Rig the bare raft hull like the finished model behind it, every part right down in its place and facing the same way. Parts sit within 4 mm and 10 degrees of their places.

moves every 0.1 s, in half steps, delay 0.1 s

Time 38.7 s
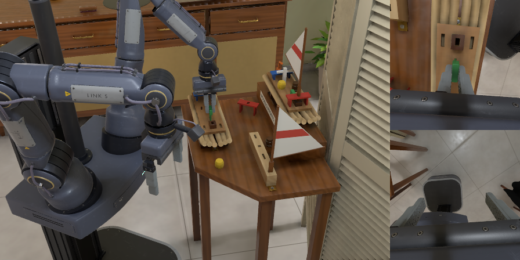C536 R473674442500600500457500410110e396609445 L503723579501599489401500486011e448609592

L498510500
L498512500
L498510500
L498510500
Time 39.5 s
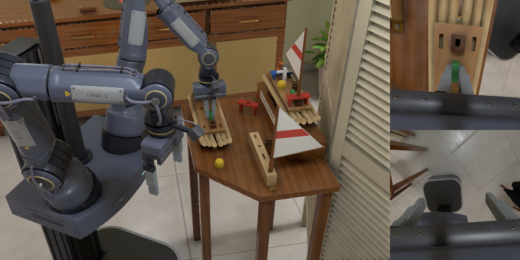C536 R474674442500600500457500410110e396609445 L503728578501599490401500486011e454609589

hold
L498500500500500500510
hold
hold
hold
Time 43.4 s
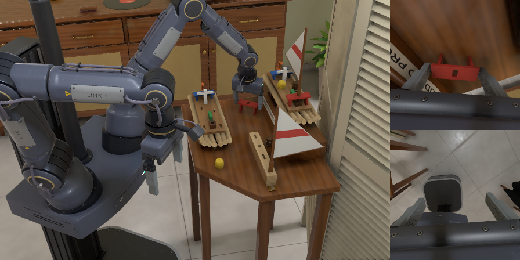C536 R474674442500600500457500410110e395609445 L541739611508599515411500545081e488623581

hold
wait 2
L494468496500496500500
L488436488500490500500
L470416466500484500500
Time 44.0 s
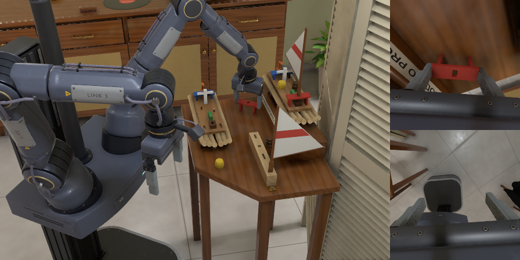C536 R474674443500600500457500410110e395609445 L541737611507599516410500544079e486622581

L453412443500476500500
L439420427500470500500
L431434419500466500500
L427448413500464502500
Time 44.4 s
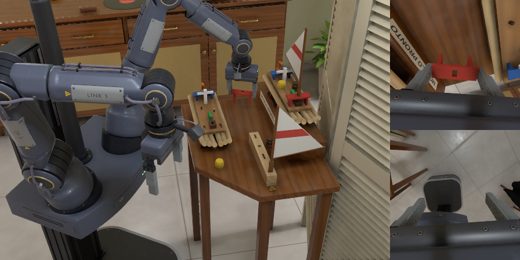C536 R473674442500600500457500410110e395609445 L532719600505598516404501529079e469612579

L423458407500462502500
L421476405500466502500
L421494405500468500500
L431522417500472500500
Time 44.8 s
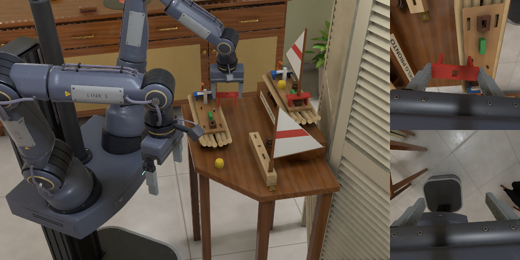C536 R473674442500600500457500410110e396609445 L516710581501598517400500503079e453608586

L445544433500478502500
L468548462498488502500
L488538486498494500500e520498462
L496522498
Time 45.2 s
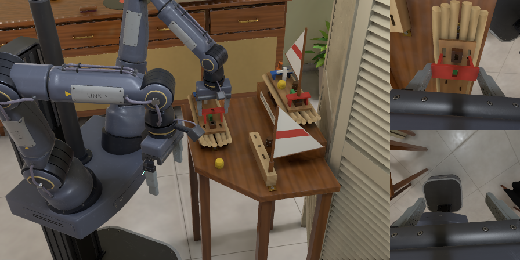C536 R474674442500600500457500410110e396609445 L505718567498598518401500488079e454607583

hold
hold
hold
L498502500
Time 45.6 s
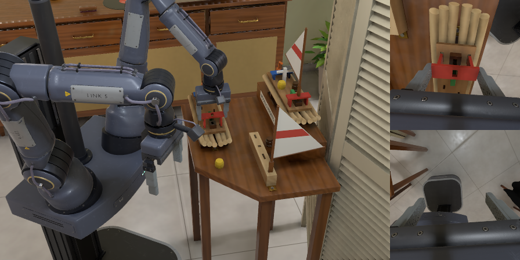C536 R473674442500600500457500410110e396609445 L505721567498599517401500486079e456607580

L498506500
L498506500
L500504502
L500502504
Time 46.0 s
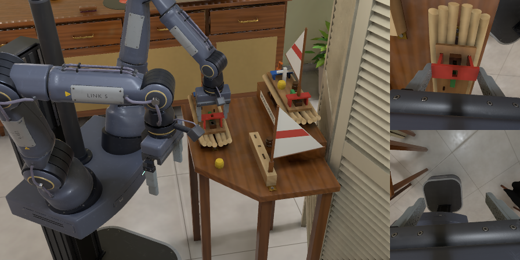C536 R473674442500600500457500410110e396609445 L505722567497599517401500486079e457607579

L500500504
L500502502
L498506500
L498510500
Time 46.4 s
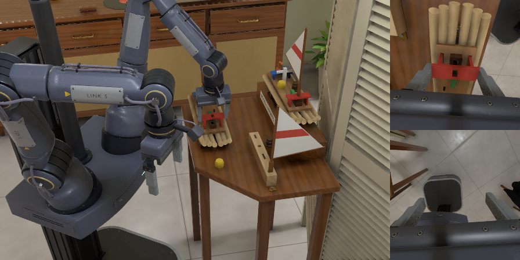C536 R473674442500600500457500410110e396609445 L505722567497599517401500486079e457607578

L498512500
L498508500
hold
L498500502500500500510
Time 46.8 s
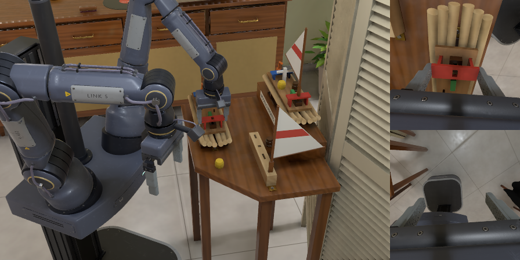C536 R473674442500600500457500410110e396609445 L505724567497599517401500486079e459607576

hold
hold
hold
L498498500
hold
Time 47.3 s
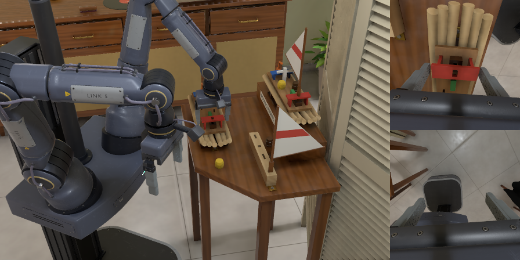C536 R473674442500600500457500410110e396609445 L505725567497599517401500486089e459607576

hold
hold
L498474500498496500500
L504446498496490498484
L524426494492470496500
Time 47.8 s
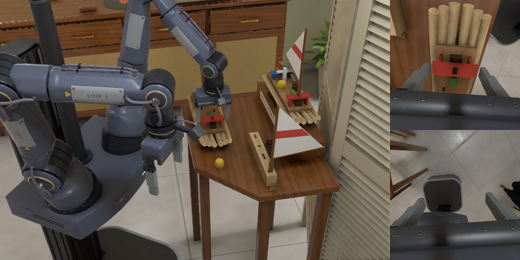C536 R474674442500600500457500410110e396609445 L505721567497599516401500484089e457607578

L550426489486448496462
L580452483482432492500
L598488481480422488460
L604516481480416484500
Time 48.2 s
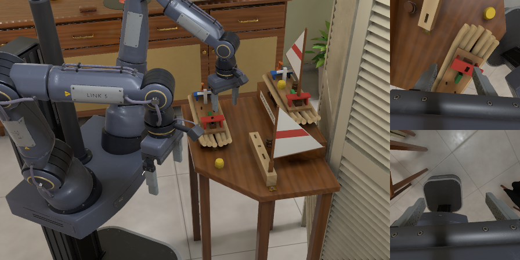C536 R473674442500600500457500410110e396609445 L518709564498600504415501447057e455607582

L604532483482414480500
L600546487486414478500
L598556487490416476500e569528425
L592566489494422476500e571536419
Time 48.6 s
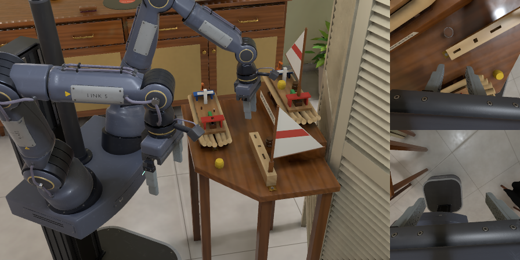C536 R473674442500600500457500410110e395609445 L540716560512599495463500407038e468610568

L580572493496432478500e569544423
L552566499498452484500
L526554500500472490500
L508530500500488494500
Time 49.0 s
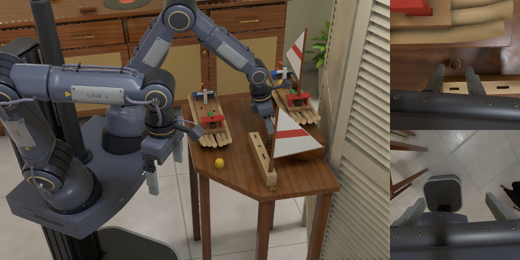C536 R474674442500600500457500410110e395609446 L555731558526597501505500400038e482619553

hold
hold
hold
L498516500
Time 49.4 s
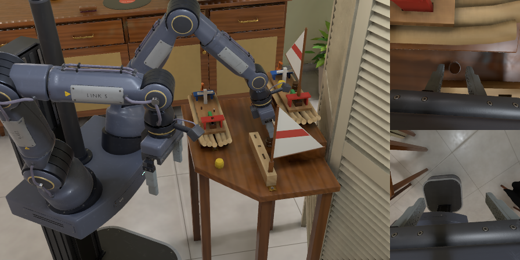C536 R473674442500600500457500410110e395609446 L555733558527596502508500400038e484621551

L498532500
L498538502
L498536502
L498536502
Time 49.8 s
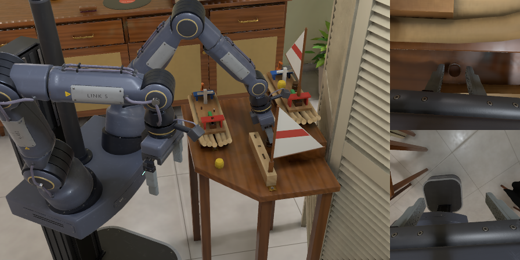C536 R474674442500600500457500410110e395609446 L555740558527596502508500400038e488623551

L498532500
L498520500
hold
hold
